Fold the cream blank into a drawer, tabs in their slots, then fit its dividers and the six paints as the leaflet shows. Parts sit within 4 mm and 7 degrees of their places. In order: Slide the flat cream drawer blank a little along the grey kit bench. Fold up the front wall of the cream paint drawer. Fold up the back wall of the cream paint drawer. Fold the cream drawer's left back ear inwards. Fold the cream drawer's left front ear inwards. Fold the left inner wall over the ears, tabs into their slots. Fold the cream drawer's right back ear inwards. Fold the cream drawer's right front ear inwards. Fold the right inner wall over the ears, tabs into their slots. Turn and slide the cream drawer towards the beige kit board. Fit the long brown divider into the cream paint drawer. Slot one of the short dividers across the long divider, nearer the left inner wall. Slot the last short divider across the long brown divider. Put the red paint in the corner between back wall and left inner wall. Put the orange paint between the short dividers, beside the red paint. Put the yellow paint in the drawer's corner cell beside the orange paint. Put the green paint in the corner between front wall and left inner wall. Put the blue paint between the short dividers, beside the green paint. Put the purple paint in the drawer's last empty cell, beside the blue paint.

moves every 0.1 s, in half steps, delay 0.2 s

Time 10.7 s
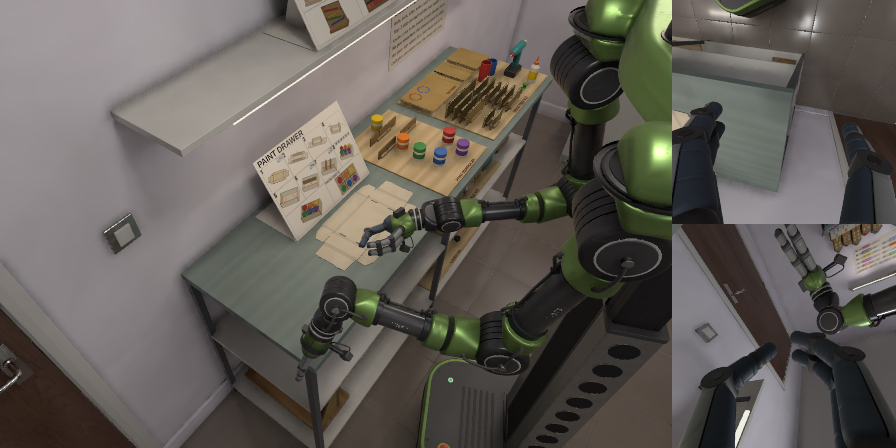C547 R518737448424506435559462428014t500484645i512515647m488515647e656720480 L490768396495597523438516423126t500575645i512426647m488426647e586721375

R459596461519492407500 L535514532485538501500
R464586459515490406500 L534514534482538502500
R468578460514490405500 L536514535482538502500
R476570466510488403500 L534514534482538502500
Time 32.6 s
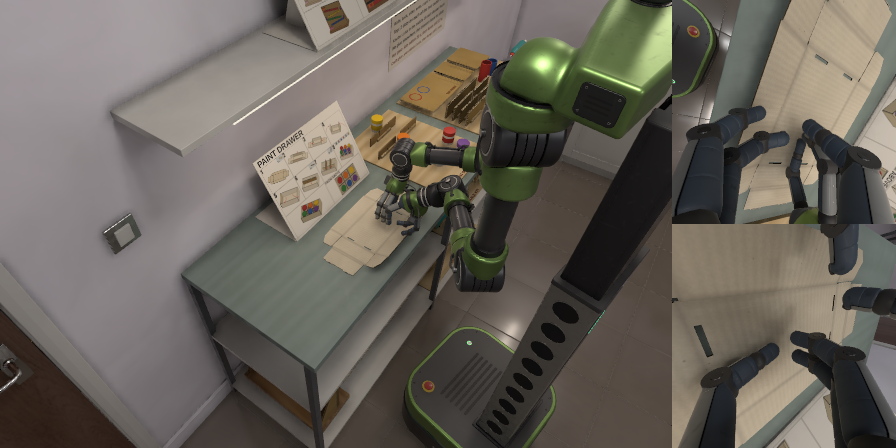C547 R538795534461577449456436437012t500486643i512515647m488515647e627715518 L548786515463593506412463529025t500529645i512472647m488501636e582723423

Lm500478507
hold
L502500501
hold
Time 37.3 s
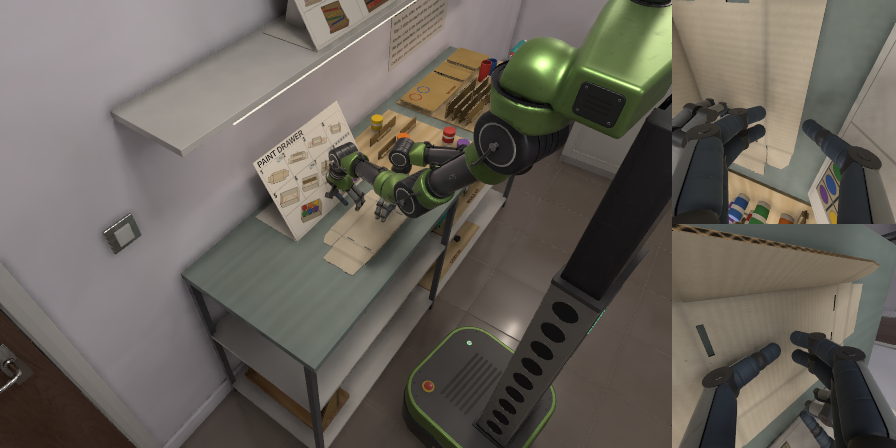C547 R538796534462577449455436438010t500488643i512515647m488515647e626715519 L512790545535594496424531557040t500529645i512472646m488472647e552707470

R497528501 L503532497491500488500
R495528502 L509530493491500488500
L515518488
L521506484497500497500
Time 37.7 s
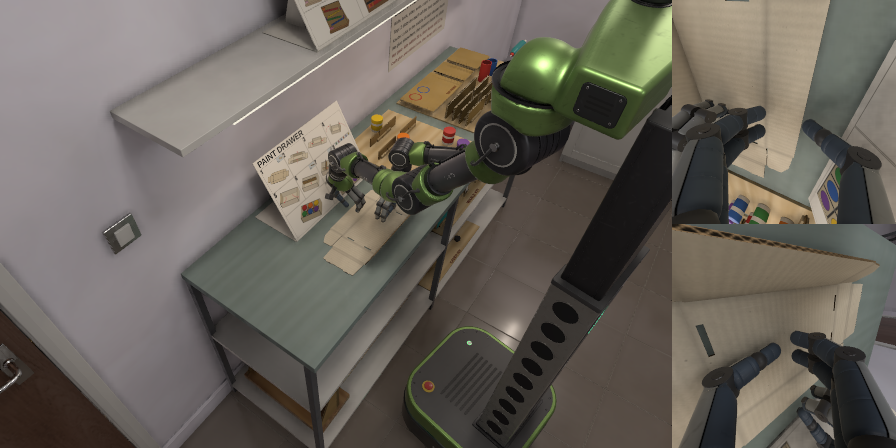C547 R538796534462577449455436438010t500488643i512515647m488515647e626714519 L512793545537593494425534556040t500529645i512472646m488472647e550704472

L522504480497500497500
L519506483t500498500
Lt500494499
Lt500490499
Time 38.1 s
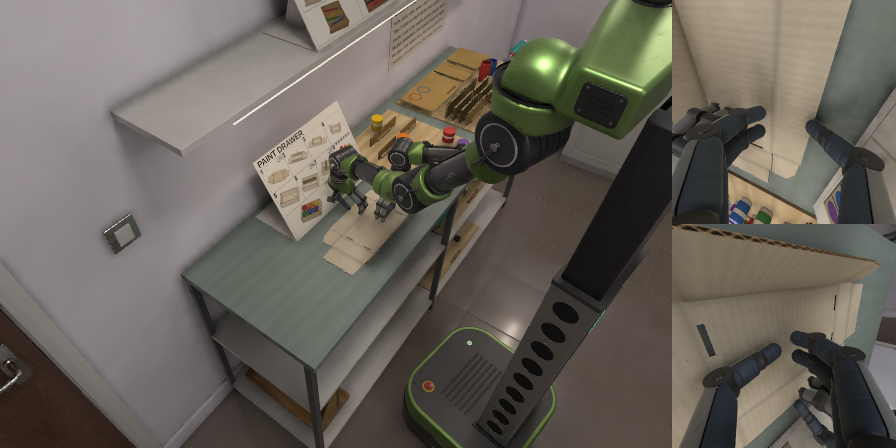C547 R538796535462577448455436438010t500488643i512515647m488515647e625714519 L515793542540592493425537556047t500536646i512472646m488472647e552706470

Lt500487499
Lt500486499
Lt500484498
Lt500483498
Lt500481497
L512508490493500491500t500480497
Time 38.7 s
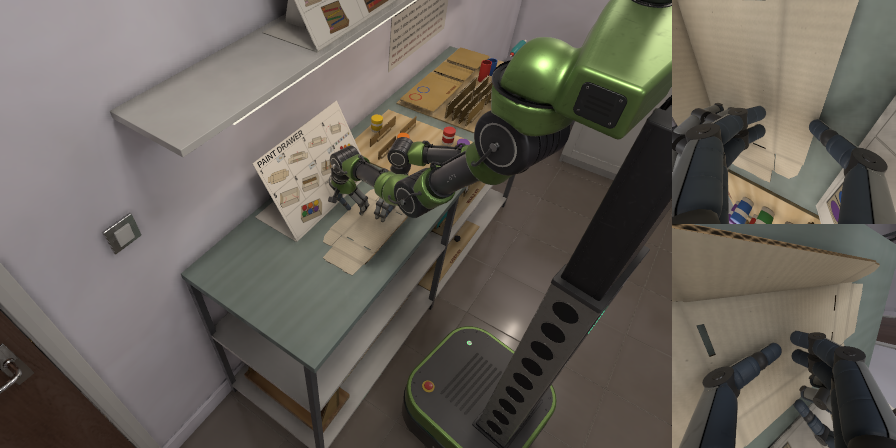C547 R538796535463577448455436438009t500489643i512515647m488515647e625714519 L515793542539592493425536556048t500537646i512472646m488472647e552707470

L516502487491500488500t500479496
L516498487490500488500t500478496
L516494487t500475495
L516490487493500491500t500473494
L519488483t500471493
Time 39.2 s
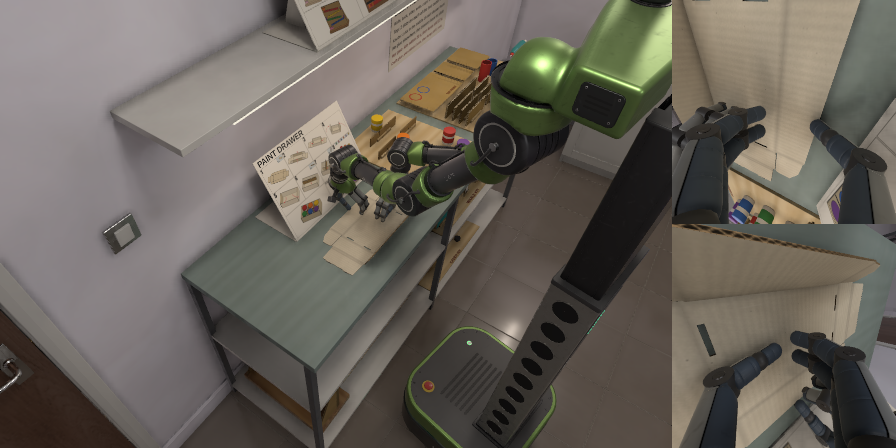C547 R538796535463577448454436438009t500489643i512515647m488515647e625714519 L515792542542591491426539555049t500538647i512472646m488472647e551706471

L523488483495500496500t500470493
L527488480497500501500t500468492
L530488477502500505500t500467491
L533490474506500507500t500467491
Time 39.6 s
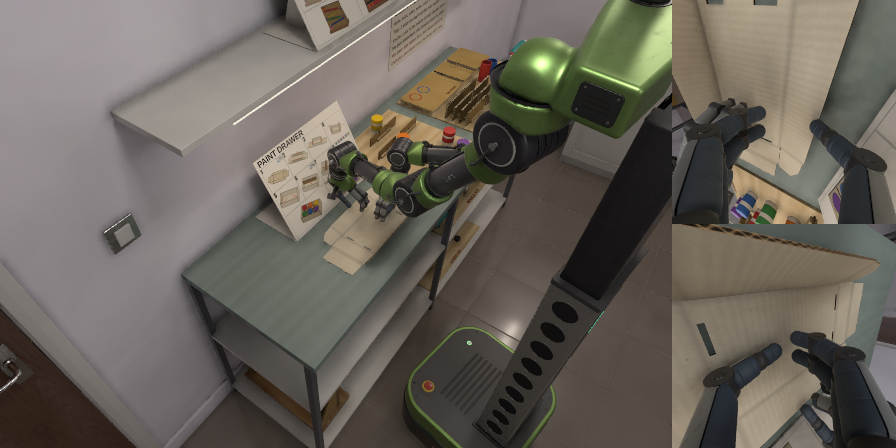C547 R538796535463577448454436438009t500489643i512515647m488515647e625714519 L516789542542590491426540555048t500538647i512472646m488472647e552707469

L530500475503502503500t500469491
hold
R499526497 Lt500489496
Lt500512505
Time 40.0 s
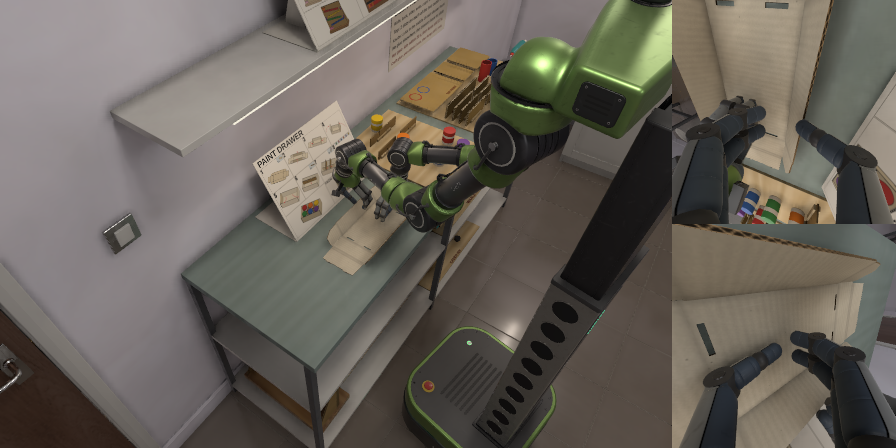C547 R538796535462577448455436438009t500489643i512515647m488515647e625714520 L519785539536593496424532557020t500510639i512472646m488472647e559713461

Lt500522507
Lt500522507
Lt500515504
L495502502
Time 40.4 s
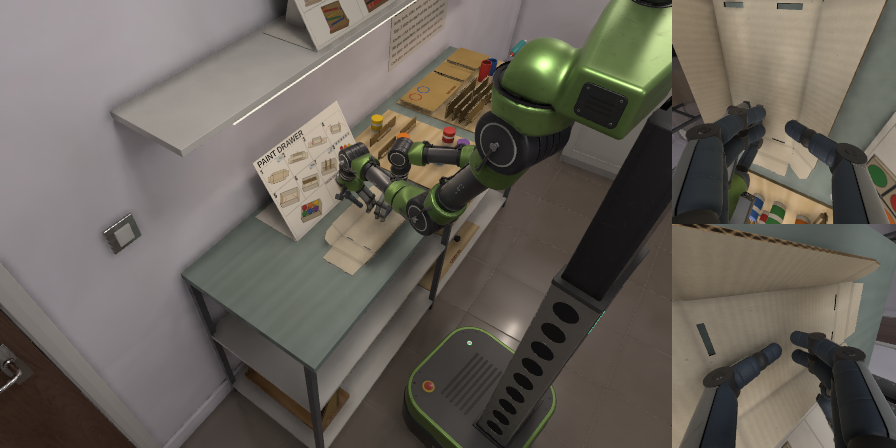C547 R538796535462577448455436438009t500489643i512515647m488515647e625714519 L521786538537593494425534557029t500518643i512472646m488472647e559713461

L492504504
hold
hold
hold
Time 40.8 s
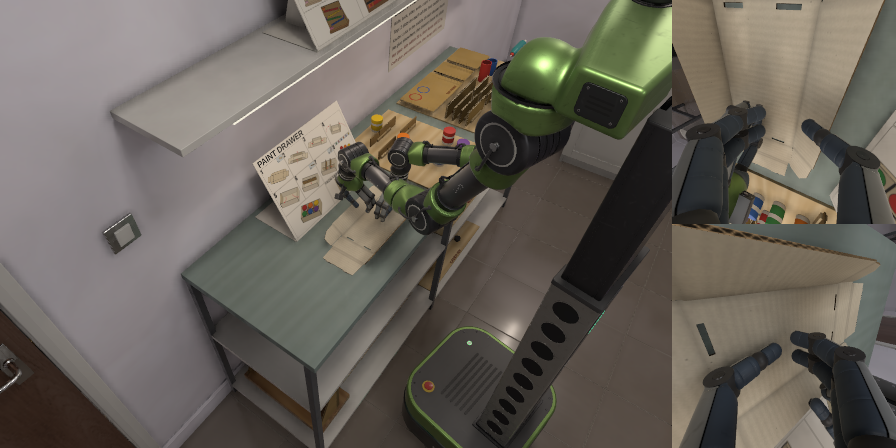C547 R538796535462577448455436438009t500489643i512515647m488515647e625714519 L520786538537593494425534557039t500529646i512472646m488472647e559713462

L494502504
R504526495 L479498518501500503500
R507526492 L461496530
R508526490 L453510536498500499500
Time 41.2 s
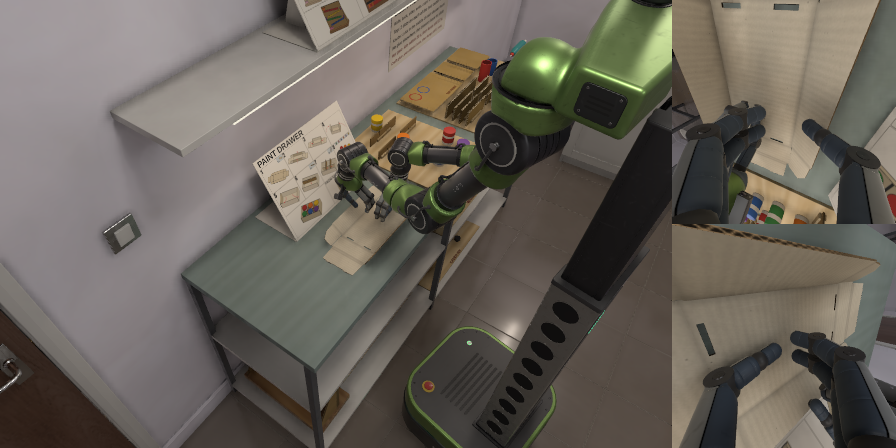C547 R538796535462577448455436438009t500489643i512515647m488515647e625714519 L520786539537593494425534557040t500529646i512472646m488472647e558713462

L459528530494500493500
L477542515495500492500
L495546502
L515534488
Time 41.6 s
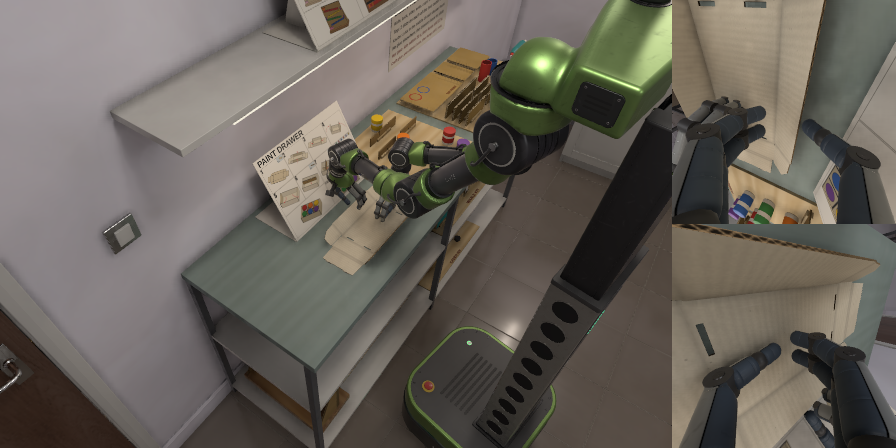C547 R538796535462577449455436438010t500488643i512515647m488515647e626715519 L513789544539592492426536556040t500529646i512472646m488472647e552707470

L525518479
L519498466502500505500
L506482462504500506500
L504470459504500506500
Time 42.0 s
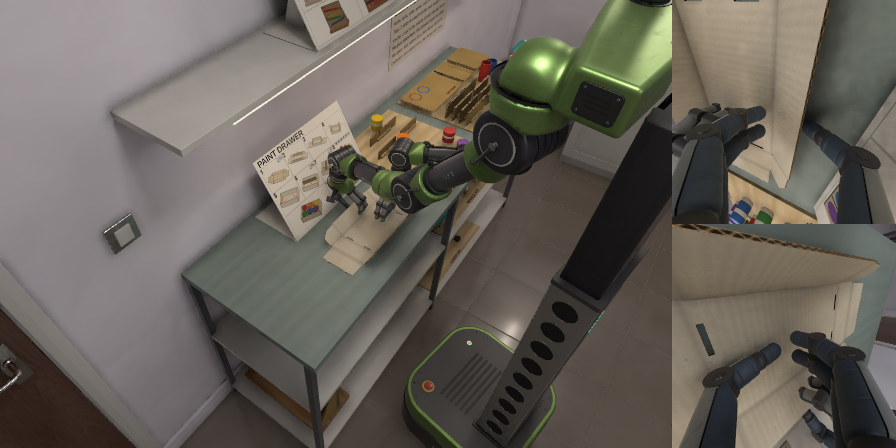C547 R538796535461577449455436437010t500488643i512515647m488515647e626715519 L515794542540591492426538556040t500529646i512472646m488472647e551705472

L512466462
L524470458501500503500
L532478452501500503500
L537490452503500503500t500495499
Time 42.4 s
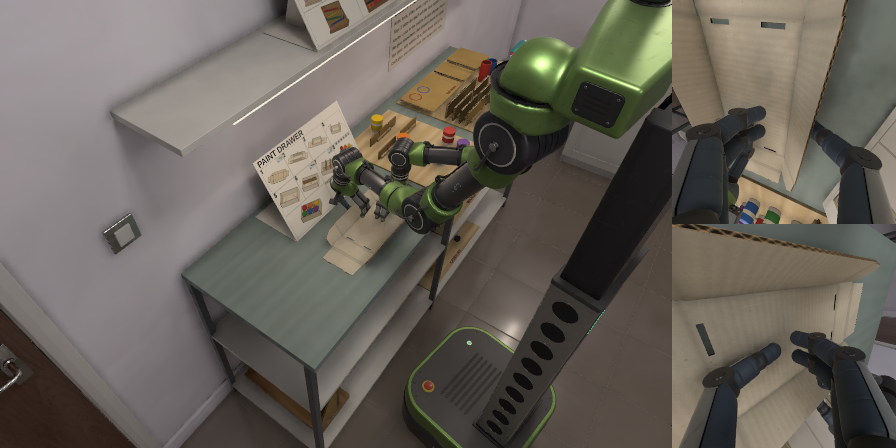C547 R538796535461577449455436437010t500488643i512515647m488515647e626715519 L516789536537593494425534557043t500532646i512472646m488472647e557712462

L536502454503500503500t500493498
L532512460t500491498
L529518468t500491498
L520516480t500491498
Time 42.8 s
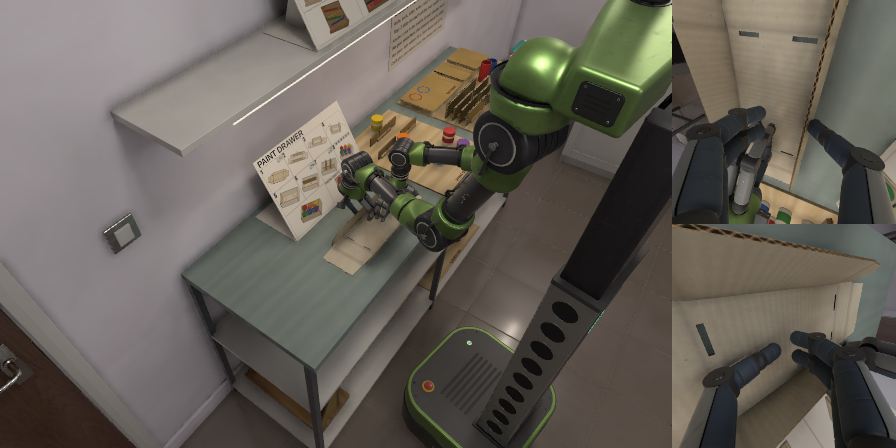C547 R538796535461577449455436437010t500488643i512515647m488515647e626715519 L522787529535594496424530558045t500534646i512472646m488472647e564718452

L510508489498500499500t500490498
L507484492499500502500
L506458489501498503500t500491499
L492438480499484491500t500493499
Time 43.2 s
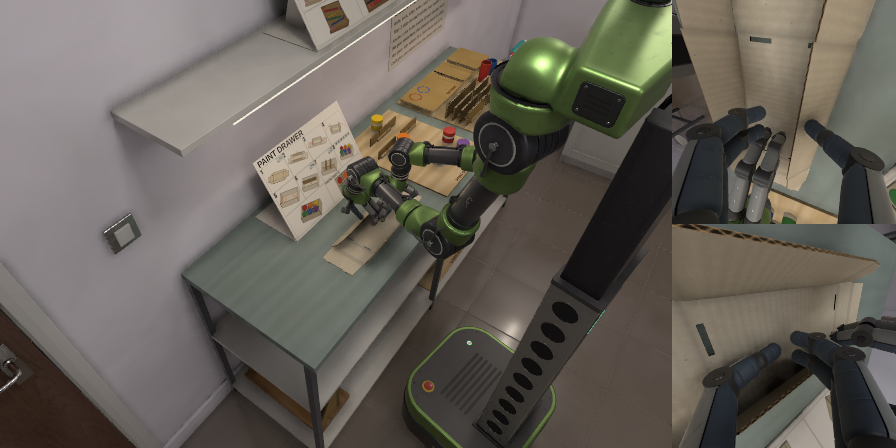C547 R538796535461577449455436437010t500488643i512515647m488515647e626715519 L525788526534594497424530558041t500531645i512472646m488472647e568720447

L475434470495466479500
L462450469496442469500t500501500
L460472475500424466500t500505501
L465490479502412467500t500506501
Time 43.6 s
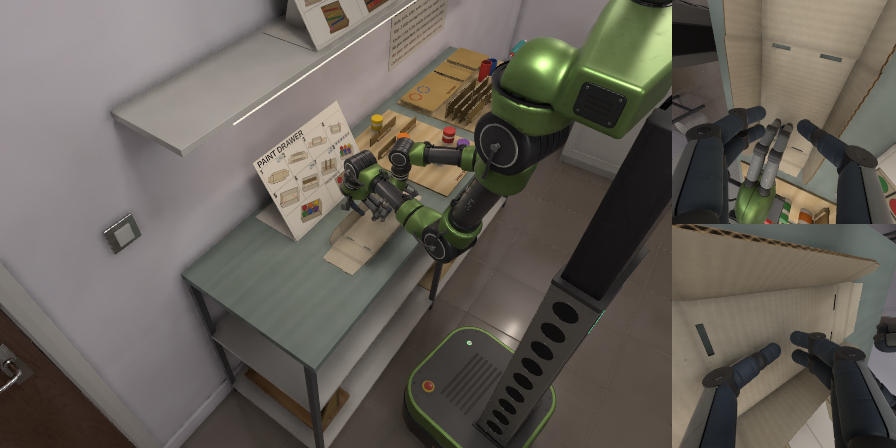C547 R538796535461577449456436437010t500488643i512515647m488515647e626715519 L523778522539592500419534548034t500523644i512472646m488472647e568720445

L466494481503408467500t500504501
L469496480503408469500
L469496480503408469500
L471498481503408469500
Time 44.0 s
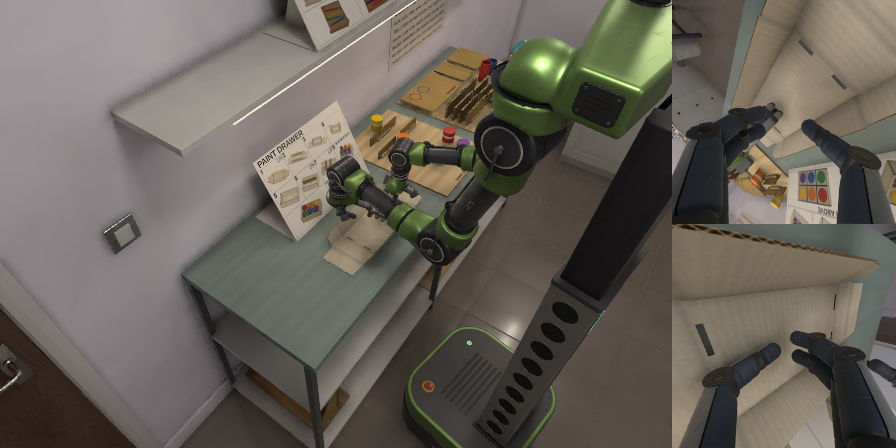C547 R538796535461577449455436437010t500488643i512515647m488515647e626715519 L517775518551581529415553499039t500528645i512472646m488472647e565720442

L470496483503408469500
L466498483505408470500
L454498485504414472500
L426508494503438480500
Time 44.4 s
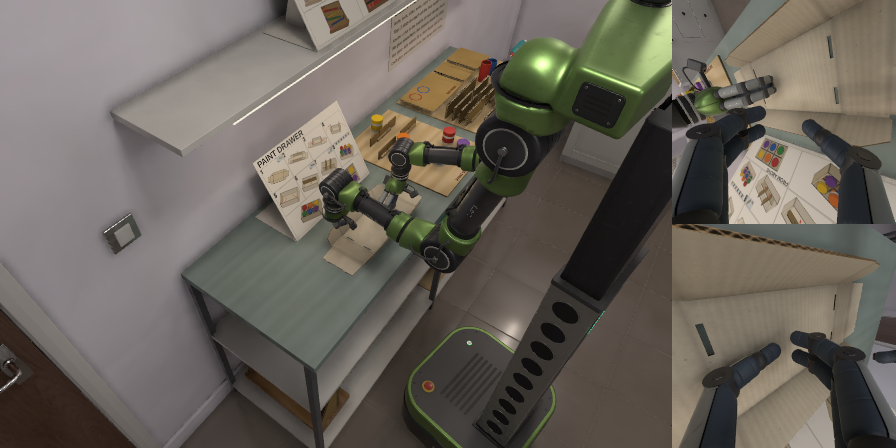C547 R538796535461577449455436437010t500488643i512515647m488515647e626715519 L512774516543573554434566463039t500529645i512472646m488472647e567721439

L398518505500466487500
L398530512
L419536513
L454528509
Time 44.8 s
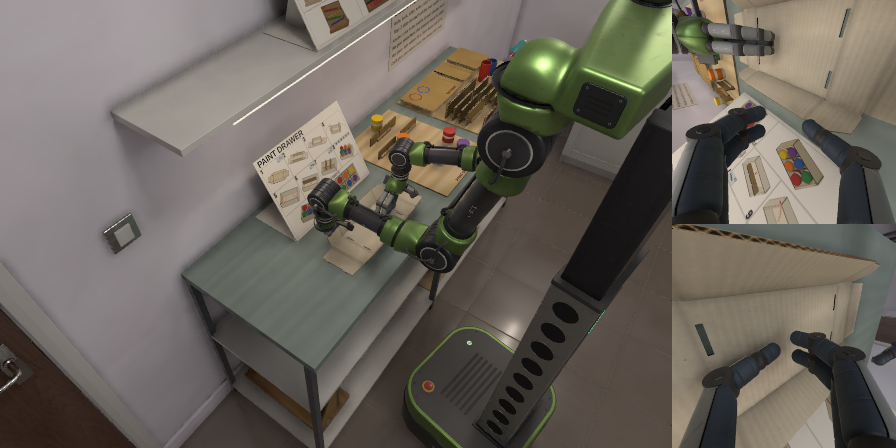C547 R538796535461577449456436437011t500487643i512515647m488515647e626715519 L499776515530567568458573446039t500529645i512472646m488472647e563720439

hold
hold
L502502501
hold
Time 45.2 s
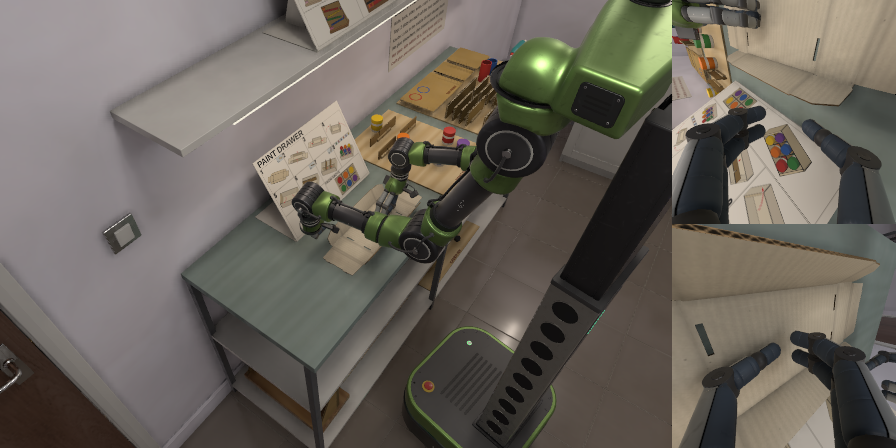C547 R538796535461577449455436437010t500488643i512515647m488515647e626715519 L491780516530567568459573446039t500529645i512472646m488472647e554717444

L499508502
L497532501
L501556498500498500500
L521552484
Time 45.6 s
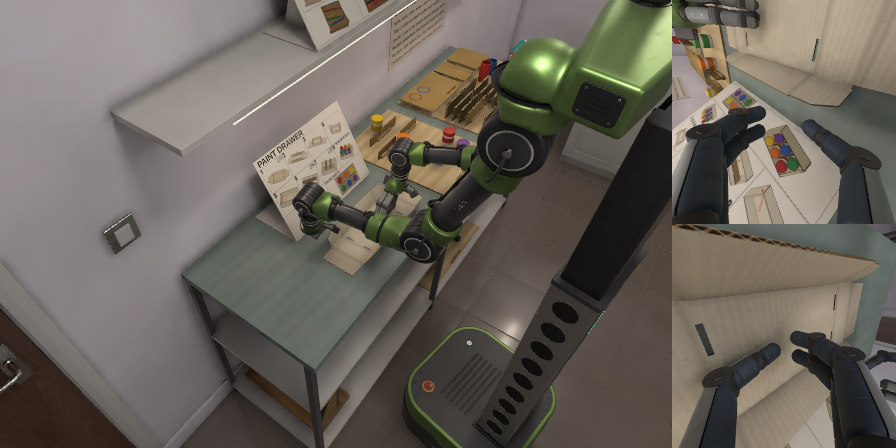C547 R538796535461577449455436437010t500488643i512515647m488515647e626715519 L491781516530567568459573446039t500529645i512472646m488472647e554717444

L544530472
L571504464
L584492467
L593488491
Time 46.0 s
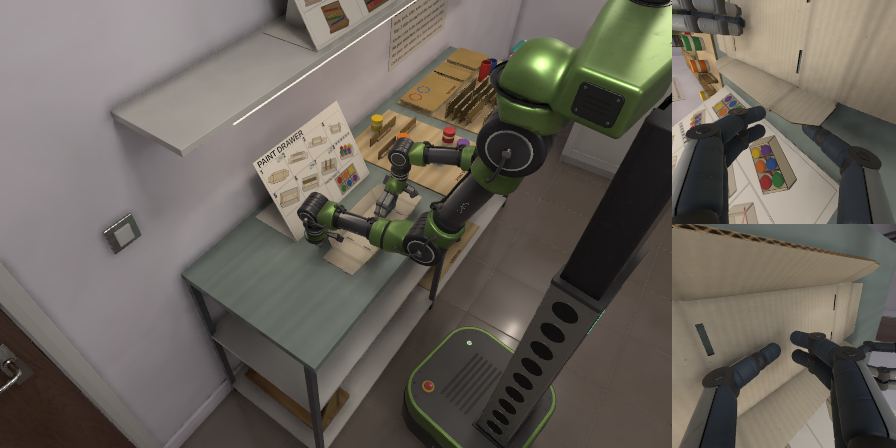C547 R538796535462577449455436437010t500488643i512515647m488515647e626715519 L495788513529567568459573445039t500529645i512472646m488472647e556718442

L591488520
L573494550
L549500565
L521508570
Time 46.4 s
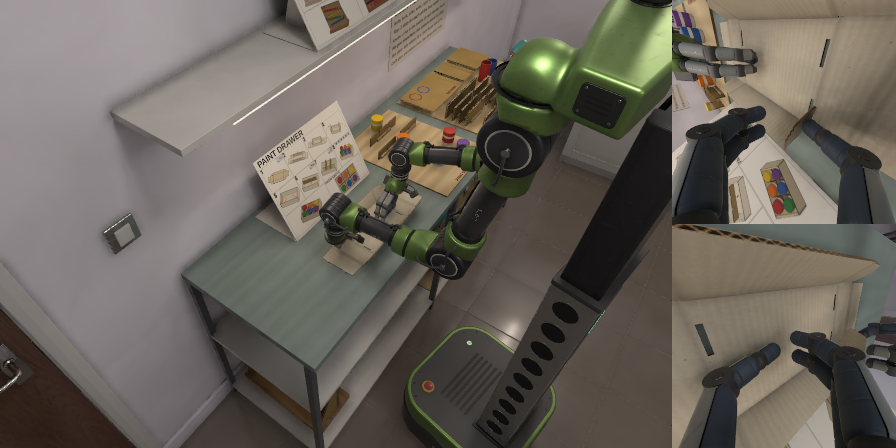C547 R538796535461577449456436437011t500488643i512515647m488515647e626715519 L511786513529568568459573445040t500529645i512472646m488472647e569722435

L501508562
L494496540
L494476515
L503444491
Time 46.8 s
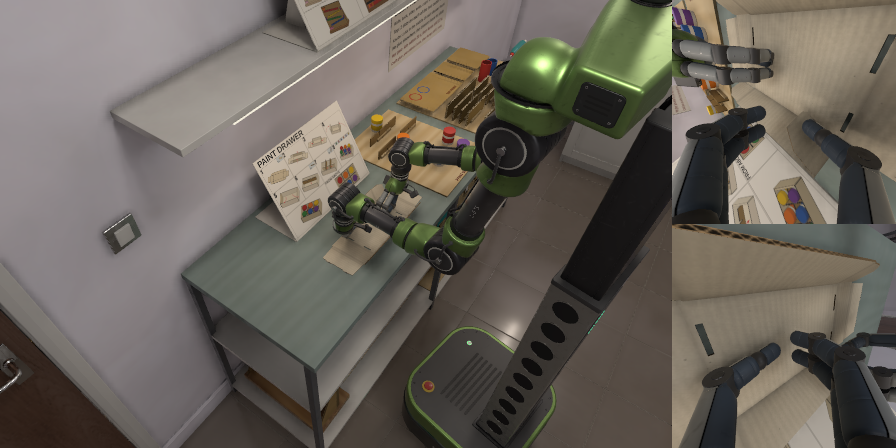C547 R538796535461577449455436437010t500488643i512515647m488515647e626715519 L514786524529567568459573445040t500529645i512472646m488472647e568721439

L510420472
L523430436t500500501
L536458402
L549488377t500501500
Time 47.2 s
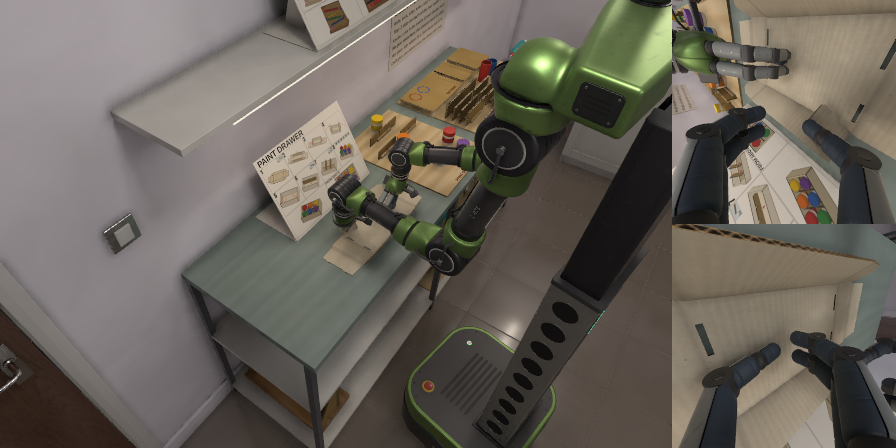C547 R538796535461577449455436437010t500488643i512515647m488515647e626715519 L515777522529567568459573445040t500529645i512472646m488472647e570722437

L556500371t500500499
L561508373
L561516380
L554530405
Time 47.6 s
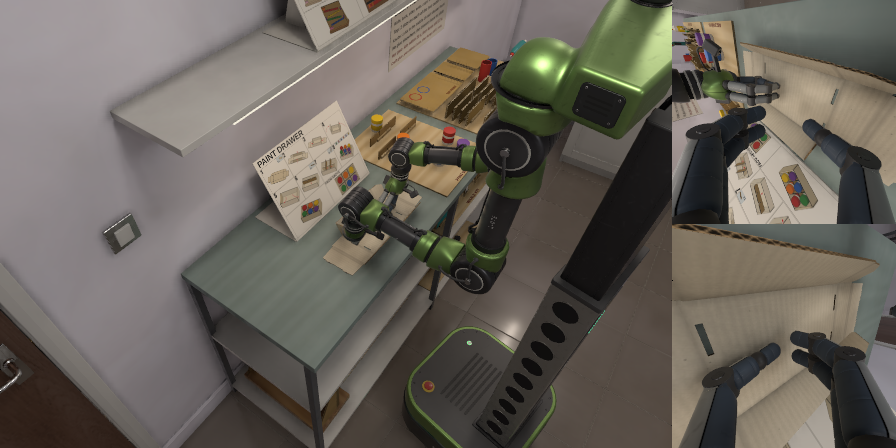C547 R538796535461577449456436437011t500488643i512515647m488515647e626715519 L525774499529567568459573445040t500529645i512472646m488472647e587723423

L539546433
L521566467
L501578492
L476560519
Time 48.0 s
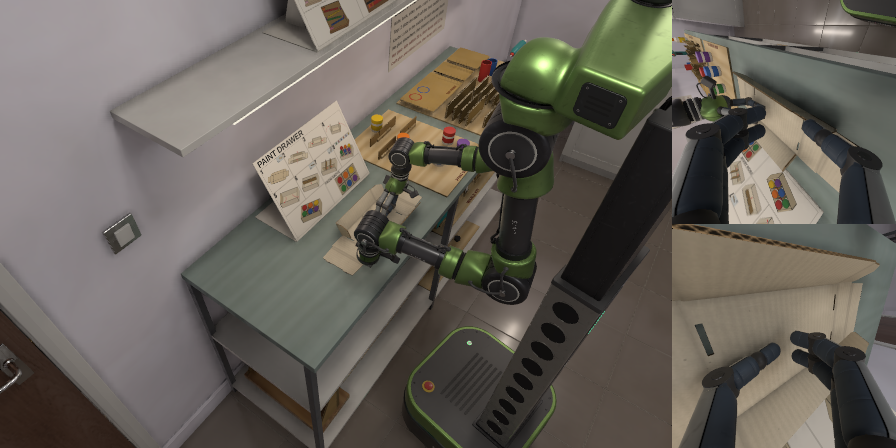C547 R538795535461577449456436437011t500487643i512515647m488515647e626715519 L533779486529567568459573445040t500529645i512472646m488472647e598721417

L455532541
L444504560
L443492573
L466486588
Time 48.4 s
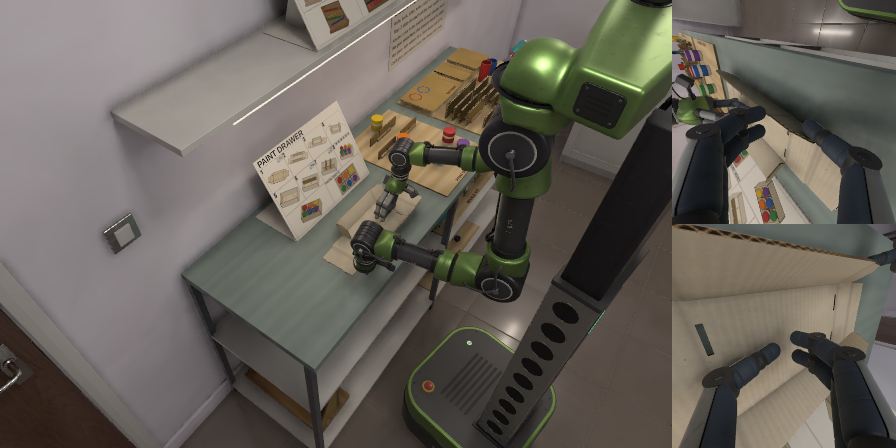C547 R538795535461577449456436437011t500487643i512515647m488515647e626715519 L529788489529567568459573446040t500529645i512472646m488472647e595722419

L491488595t500500501
L524494585
L546500566
L560506539
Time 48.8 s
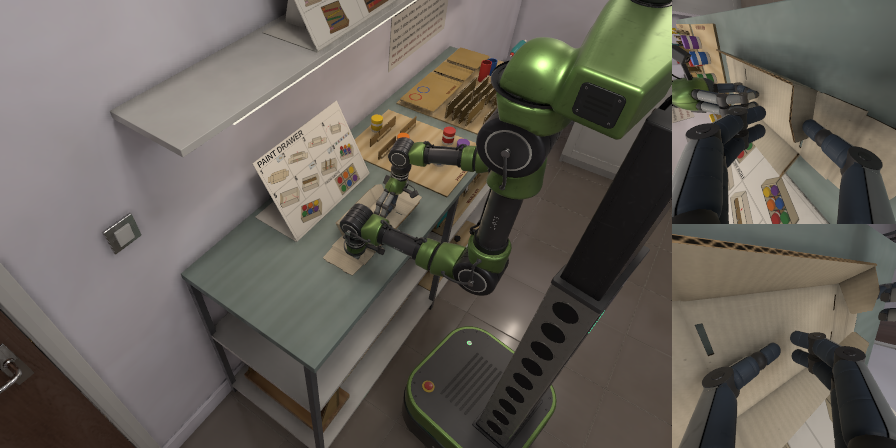C547 R538796535461577449455436437011t500488643i512515647m488515647e626715519 L524786505529567568459573445041t500530646i512472646m488472647e583723425

L559506519t500499500
L538496506
L513478500
L489444502
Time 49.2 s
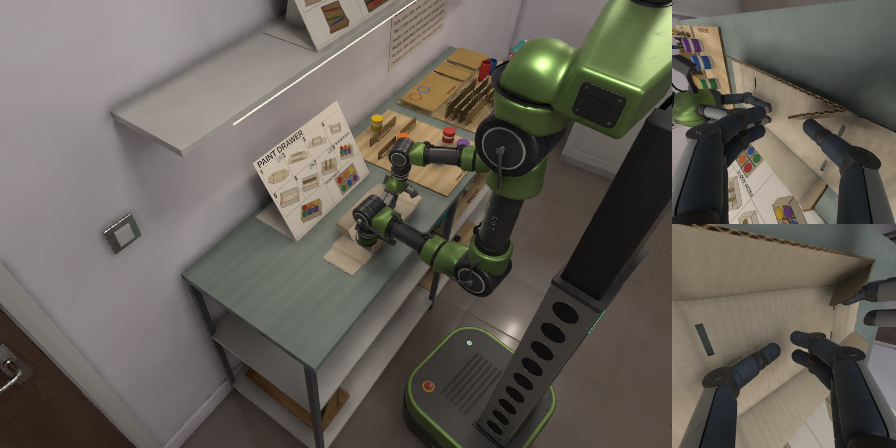C547 R538796535461577449456436437011t500488643i512515647m488515647e626715519 L533786510529568568459573445040t500530646i512472646m488472647e585723424

L468420499t500499499
L438430484493504502500
L410460461483506505500
L392496441476510506500
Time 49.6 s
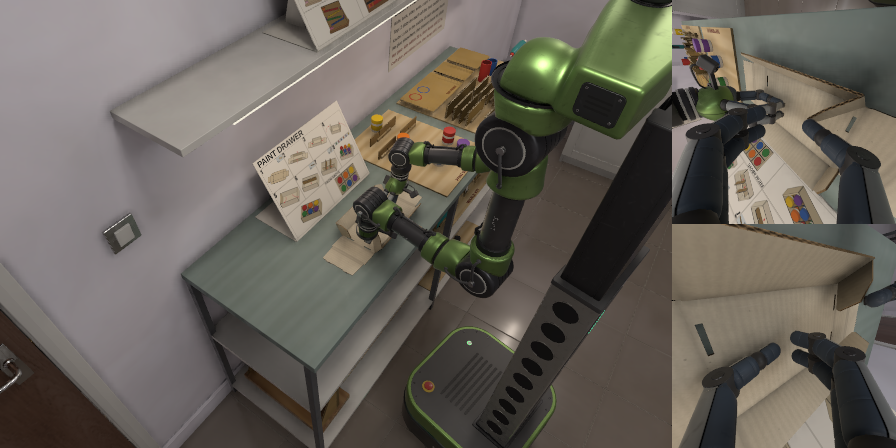C547 R538795535461577449456436437011t500487643i512515647m488515647e626715519 L530775509529568567459572445039t500529645i512472646m488472647e585723424

L391518430472510507500t500501500
L398538424468510507500
L406554425464510510500
L422572429462510512500
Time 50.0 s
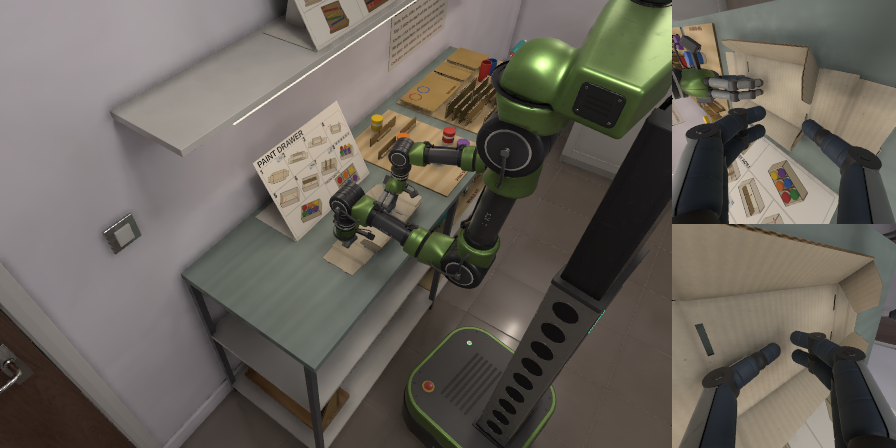C547 R538796535461577449456436437011t500488643i512515647m488515647e626715519 L514775499530577557454564438039t500529645i512472646m488472647e578723429

L439582439464508512500
L464564459
L483534481487502506500
hold
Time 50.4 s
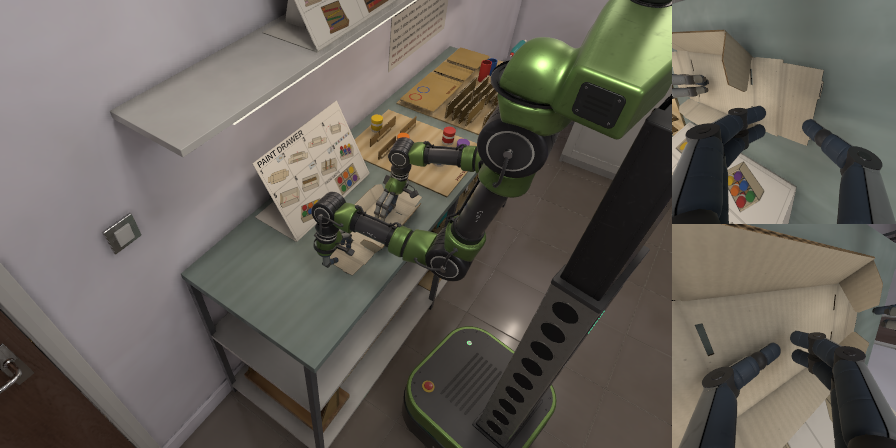C547 R538796535461577449455436437011t500488643i512515647m488515647e626715519 L501787487528588538447547430040t500529645i512472646m488472647e569722434

hold
hold
L499502502
L499504502
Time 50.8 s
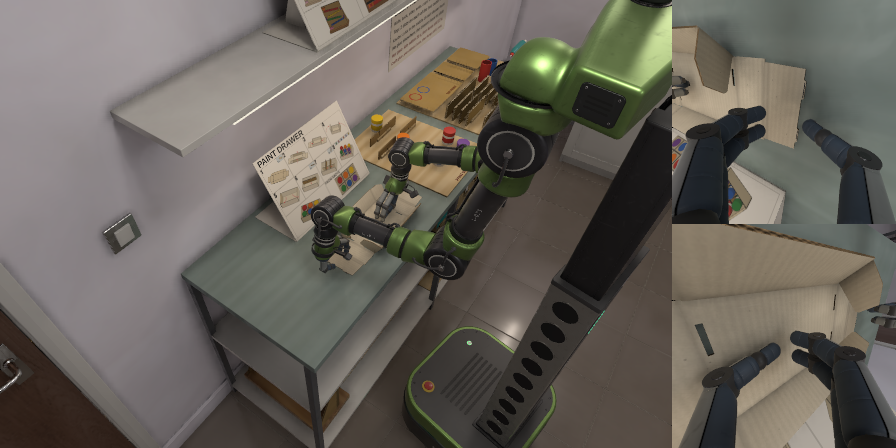C547 R538796535461577449455436437011t500488643i512515647m488515647e626715519 L500790485526590535446544428040t500529645i512472646m488472647e568722435

R506528489 L504518506
R505528487 L507532511
L512530515
L512518519
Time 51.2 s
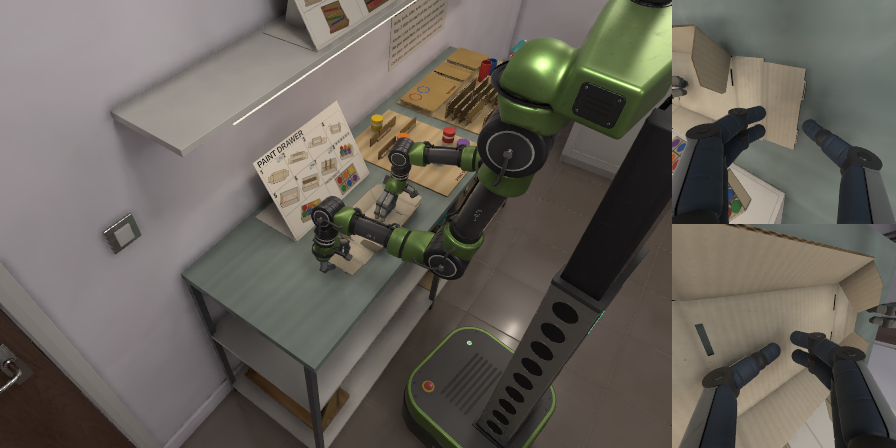C547 R538795535461577449455436437011t500487643i512515647m488515647e626715519 L500792486526590535446544428040t500529645i512472646m488472647e568722435

L517506523
L520504527
L518502521
L513500517t500499501
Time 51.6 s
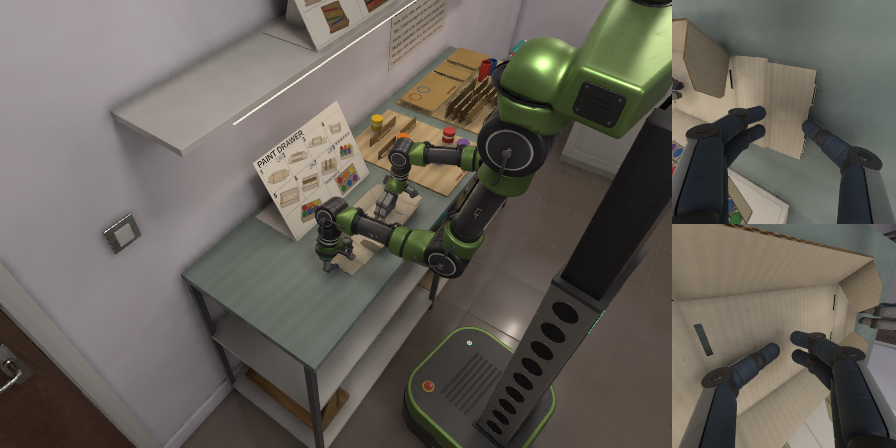C547 R538795535461577449455436437011t500487644i512515647m488515647e626715519 L502794489526590535446543428040t500529645i512472646m488472647e568722435

L512496515501500498500t500496501
L512490515498500499500t500494500
L513484516496500501500t500491500
L513480516494500504500t500487499
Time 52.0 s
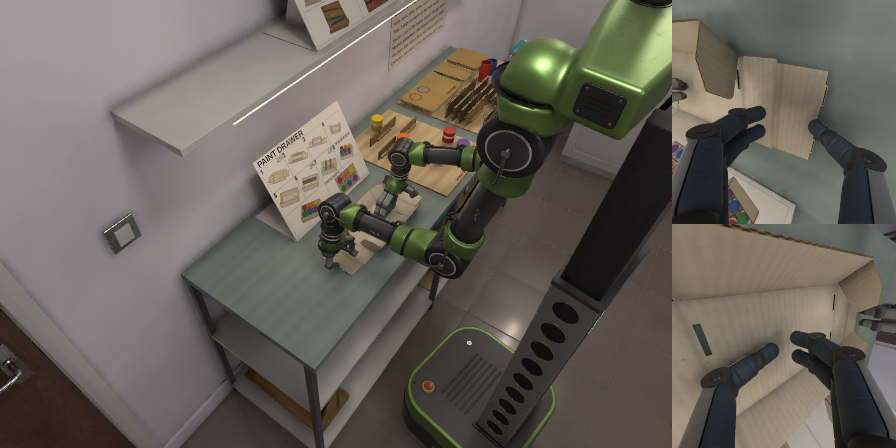C547 R538795534462577449455436437012t500486644i512515647m488515647e626715519 L504793491525591534445542428048t500537646i512472646m488472647e569722436

L515476518492500505500t500484498
L516478521491500507500t500481497
L519478524489500507500t500479496
L520482527489500507500t500477496
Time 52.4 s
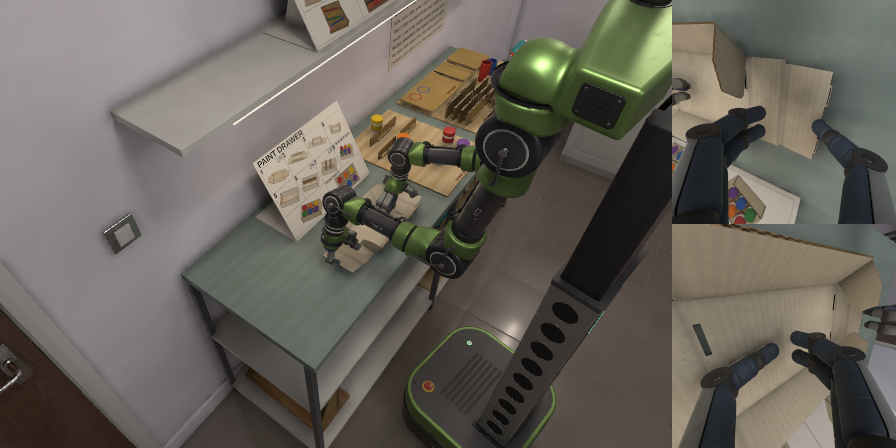C547 R538795534462577449455437437012t500486644i512515647m488515647e626715519 L505789492521593529444536425051t500540647i512472646m488472647e570722436

L523486530490502505500t500476495
L519490524495502502500t500476495
L499488497507502494500t500476495
Rt500466505 L476490468519500483500t500481496
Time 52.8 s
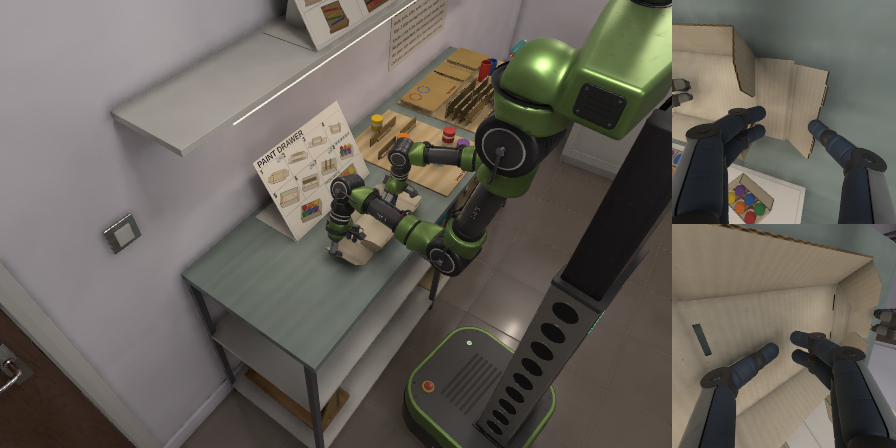C547 R538795534462577449455436437012t500486644i512515647m488515647e626714519 L507784495515597521442525423041t500530645i512472646m488472647e570722438

L454510440530500477500t500495500
Rt500465506 L448530434533500474500t500511503
R506530489t500465506 L463534450526500482500t500515504
L479522475t500513503
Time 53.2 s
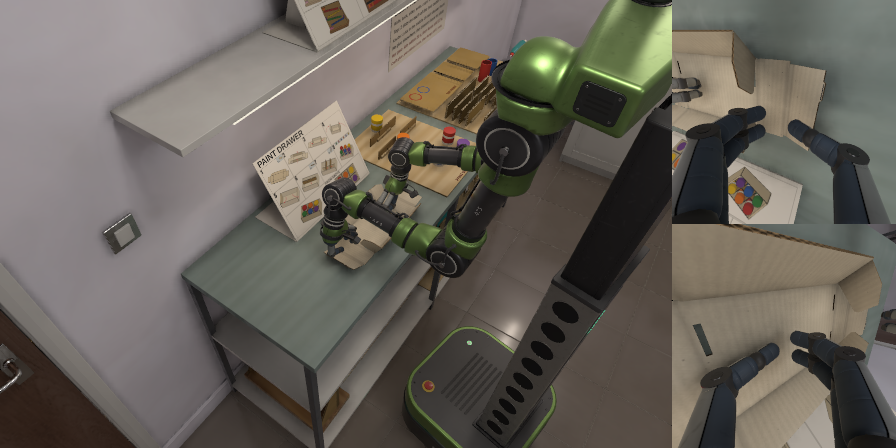C547 R538795535461577449455436437012t500486643i512515647m488515647e626715519 L503784490524592531444539427024t500514642i512472646m488472647e570722436

Lt500507501
hold
L499500502
Lt500501500
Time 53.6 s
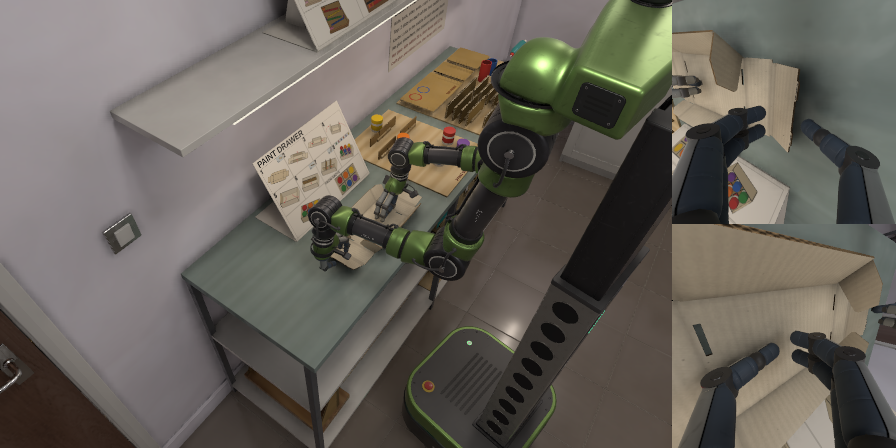C547 R538795534462577449455436437012t500486643i512515647m488515647e626715519 L500787485529587539447549431039t500528645i512472646m488472647e568722434

hold
L500502500
L500502500
hold
L498502499
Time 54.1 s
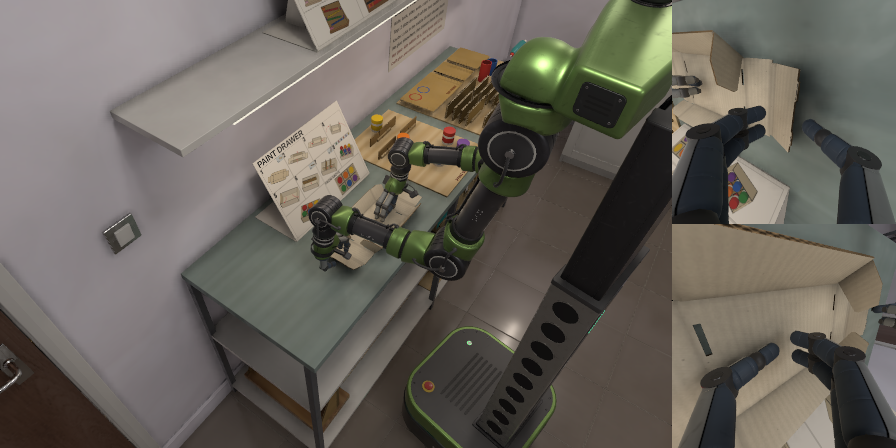C547 R538795534462577449455436437012t500486643i512515647m488515647e626715519 L500787485529588539447548430040t500529645i512472646m488472647e568722434

Rt500466506
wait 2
L500522500512500490500
L501538504522500480500
L512538519524500481500
L524518539516500487500
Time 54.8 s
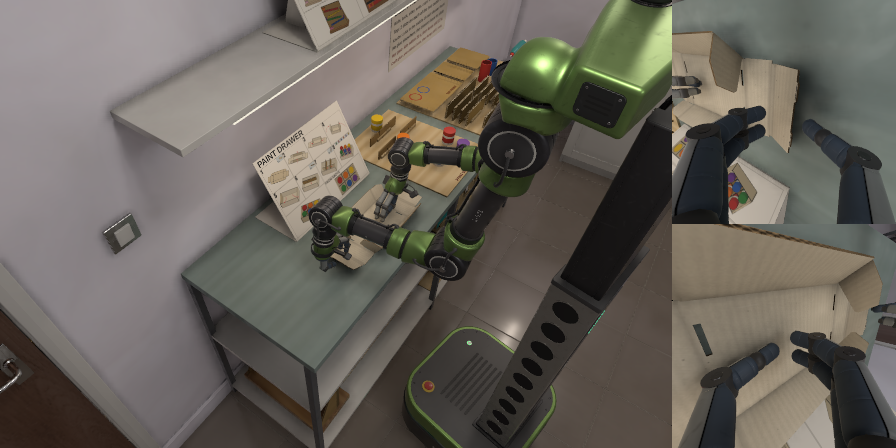C547 R538795534462577449455436437012t500486643i512515647m488515647e626715519 L500788485530587540447550431040t500529645i512472646m488472647e568722434

L534496547512500490500
L535476545514500490500
L532458541517500487500
L529448538518500485500
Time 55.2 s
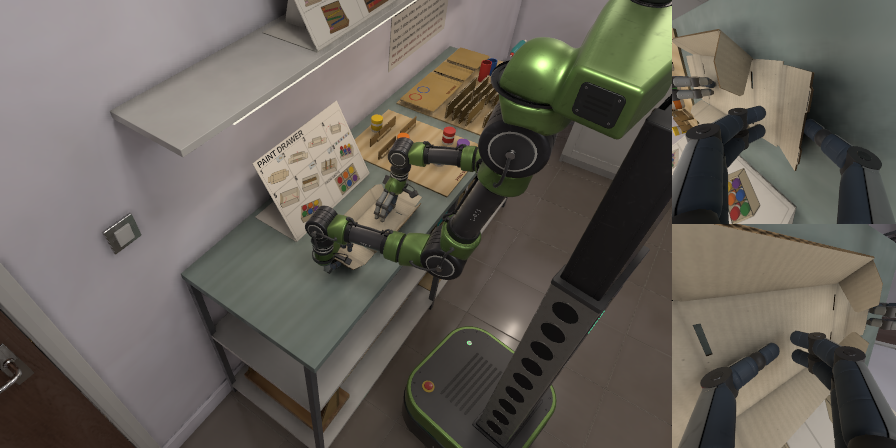C547 R538795534462577449455436437012t500486643i512515647m488515647e626715519 L504792490538578550453562438040t500529645i512472646m488472647e566721435

L529446543518500485500
L534454547518500485500t500498500
L538466552520500486500t500497500
L537478550518500485500
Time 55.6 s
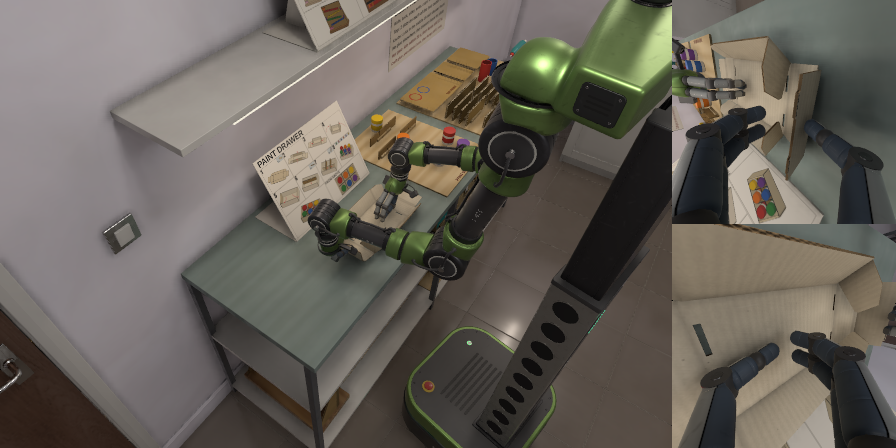C547 R538795534462577449455436437012t500486643i512515647m488515647e626715519 L509784497543570557458572444042t500531645i512472646m488472647e567722434

L517494523510500491500
L491508490498500499500
L471522464492500505500t500504502
L463532455488500509500t500506502
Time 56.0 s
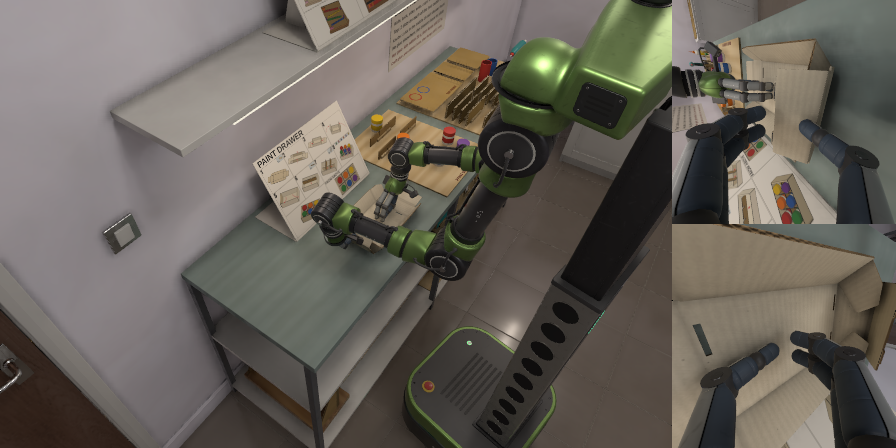C547 R538795534462577449455436437012t500486643i512515647m488515647e626714519 L515778504547561563463579451035t500525644i512472646m488472647e568722434

Rt500467506 L472530466t500506502
L483518481494500504500t500505501
hold
hold
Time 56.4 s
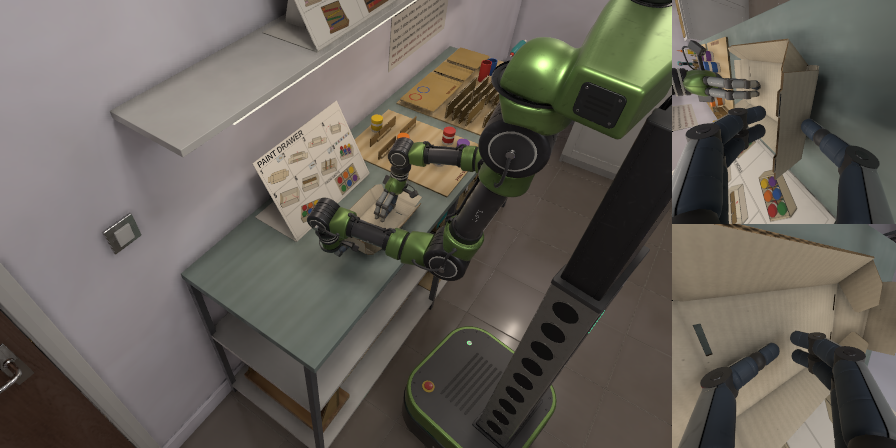C547 R538795534462577449455436437012t500486643i512515647m488515647e626715519 L510782498545566560460575447040t500529646i512472646m488472647e567722434

Lt500499499
Lt500498499
L496504499
L491510490497500501500t500498499
R506526489 L485516484494500504500
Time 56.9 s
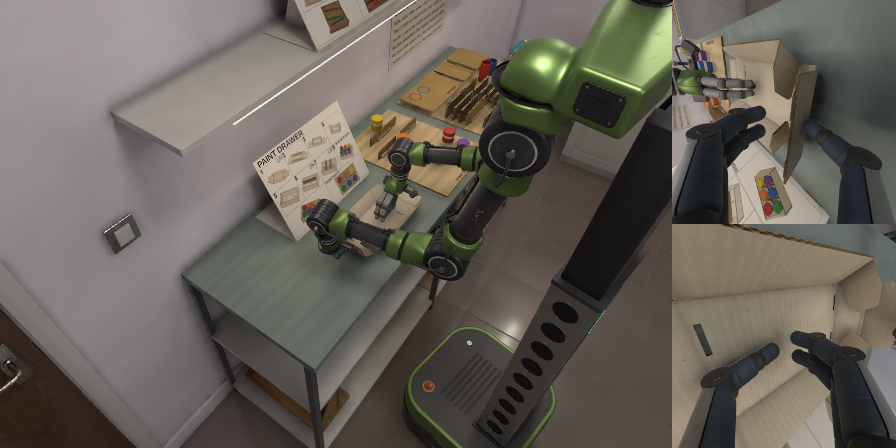C547 R538795534462577449455436437012t500486643i512515647m488515647e626715519 L509782497544567559459574447042t500531646i512472646m488472647e567722434

R507506492 L485514484t500499500
R509482493
R510460495
R511448498500494500500
